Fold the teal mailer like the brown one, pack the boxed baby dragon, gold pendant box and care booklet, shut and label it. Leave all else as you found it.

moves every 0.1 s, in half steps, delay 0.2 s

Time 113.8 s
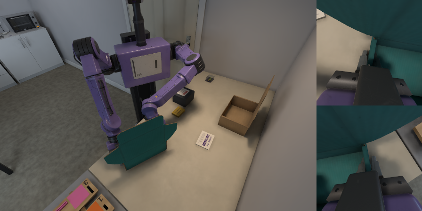C543 R444678336516587454412491453017e418560401 L494678364528588462413507451016e540597429

hold
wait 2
R498520490495498497510 L501514498494500493510e498502499
R501502494495498497513 L500498498494500493514e502494501
R501494496 L500492498
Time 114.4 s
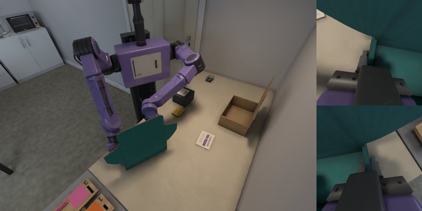C543 R444678336517587454412492453017e418560401 L494678364528588462413507451016e540597429

R501484496 L498482500
R498452500 L497448505
R496416509 L495410512e509444512
R495386514 L493380514500502498500e512432518
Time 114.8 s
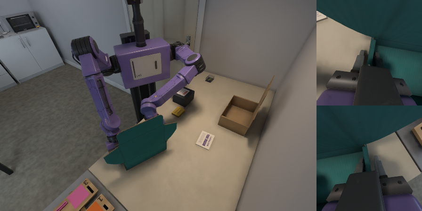C543 R443676335517587454413492452030e416557403 L493676364530587461413508451030e541595430

R491378514 L497372521502502501500e520434522
R471390501501504498500 L515390536510504506500
R448414481503508497500e511466553 L538418555515504511500
R420450466505512495500e487488515 L560452578522506513500
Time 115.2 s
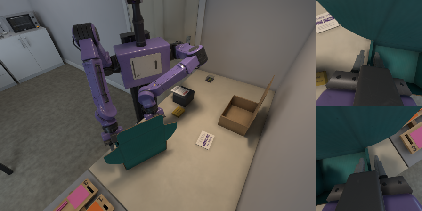C543 R442657337518586452413492452030e419546416 L493656368529588462413508452030e544584433

R401482454507514494500e468504485 L574480596525506517500
R389504448507514494500 L584500603525506517500
R383516448507514494500 L585508607524506515500e615508576
R380522446505512495500 L587512609524506513500e610516583
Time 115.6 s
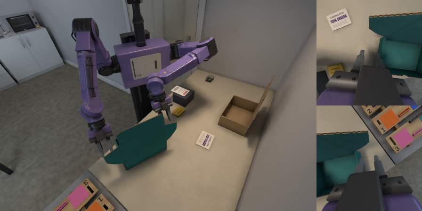C543 R428651331518587454409496458030e415545417 L504650381520594471410506456030e561580442

R386522451503512497500 L586514611524506513500e603522589
R417516464501508498500 L588514611524504515500e597524598
L588516611522504515500e591530608
R484502493500502500500 L588514611522506513500e583532616
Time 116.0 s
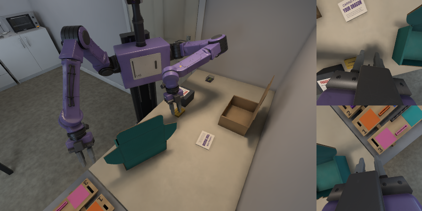C543 R410654322517588456407500464030e406550410 L518651398512598482408504460030e578582457

L588514611522506513500e574538622
L588514611522506513500e564540631
L582514604522504513500e551542628
L557510577517504510500e530532592
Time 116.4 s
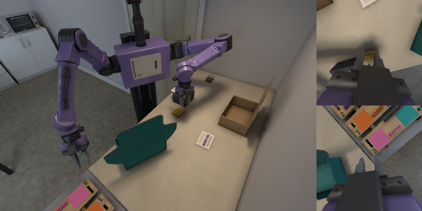C543 R408654322517588456406500465030e405551409 L530653414505599491407501463030e588586471

L531506544
L512504518
hold
hold
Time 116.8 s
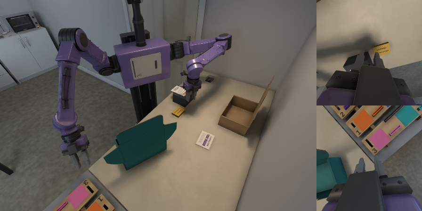C543 R408654322517588455406500465030e405551409 L539654426499600499406499465030e595592488

hold
hold
R500500502
R500498502 L500500502
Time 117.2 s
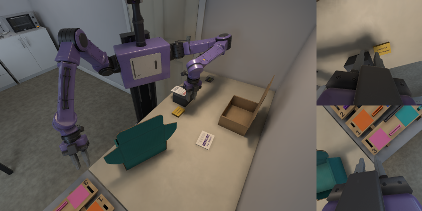C543 R408654322517588455406500465030e405551409 L539654426499600500406499465030e595592488

hold
R500498502
hold
hold
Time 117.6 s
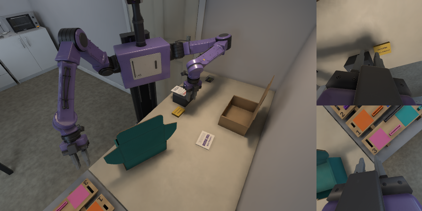C543 R408654322517588456406500465030e405551409 L539654426499600500406499465030e595592489

hold
B499500497
B495500487
B488500471
R495500503 B481501454
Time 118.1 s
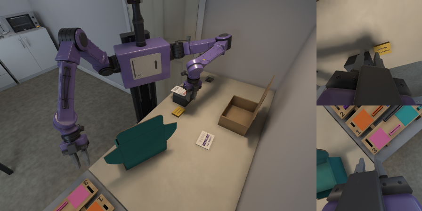C543 R406654323516588455406500466030e404551411 L539654425499600500406499466030e595592488

R491498506 B476501441
B473502433
R497498503 L498498500 B471502429
L500500498 B470502428
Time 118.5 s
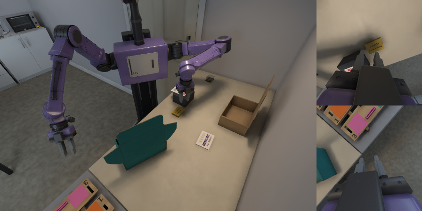C543 R376654343509588453402500481030e388551430 L524654423499600500402499481030e589592476

B471502431
B474502437
B478501448
L502502500 B484501463
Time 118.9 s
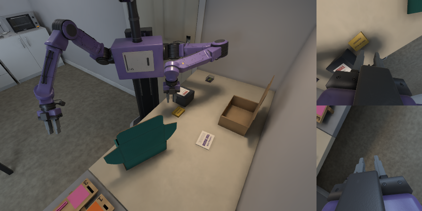C543 R343654376499588452400500502030e373551458 L504654424499600500400499502030e579592461

R505500497 B491500478
R505502495 L505502497 B499500490
R504502493 L503502497 B512500488
B529500475
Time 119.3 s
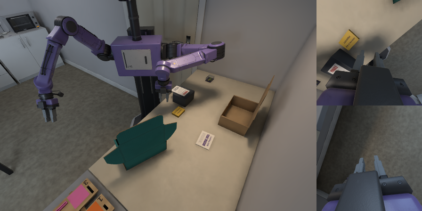C543 R333654390496588452400500509030e369551469 L497654425499600500400499510030e575592456

R499504494 B544499458
R494510493 B553498449
L494502493 B556497446
B553498450
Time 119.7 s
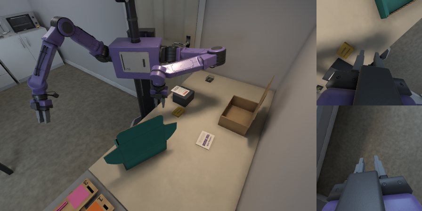C543 R319654386491588453402500519030e362551462 L486654405499600500402499520030e566592429

B544498459
B530499471
B514500487
R505494503 L506498507 B504500503
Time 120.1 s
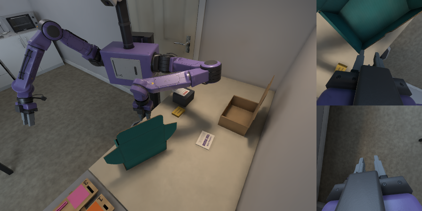C543 R300655386485588455405500532030e353551456 L467654383500600501405499532030e551592397

B501500516
B502500528
R503502493 B504500539
L501502496 B506500549
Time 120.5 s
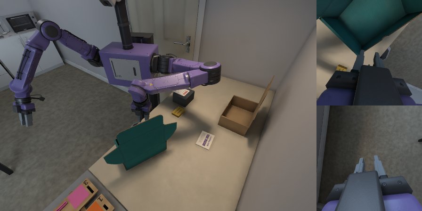C543 R303654380487588454404500528030e354551451 L471654384499600500404499528030e553592400

B507500557
B508500565
R504498501 B509500571
B509500576
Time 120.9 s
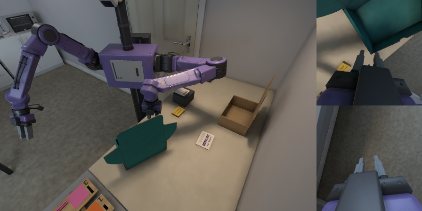C543 R322654355494588453401500513030e360551433 L487654385499600500401499513030e565592415

R501500498 B509500579
L502500500500498500500 B510500581
B510501582
B509501580
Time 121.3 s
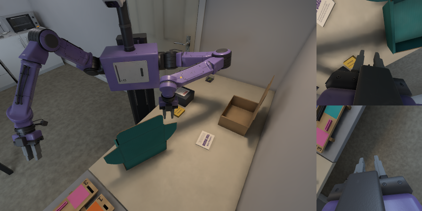C543 R354654325505588453401500490030e374551410 L508654392499600500401499490030e578592439

B509500577
B509500571
B508500565
L498500500 B507500557
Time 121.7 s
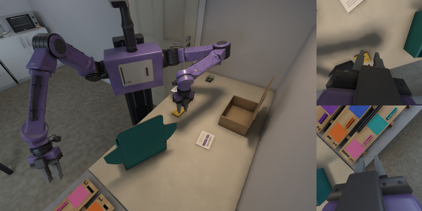C543 R392654304515588455405500468030e392551391 L527654404499600500406499467030e584592465

B506500547
B504500537
R496500501 B503500526
L498498499 B502500514
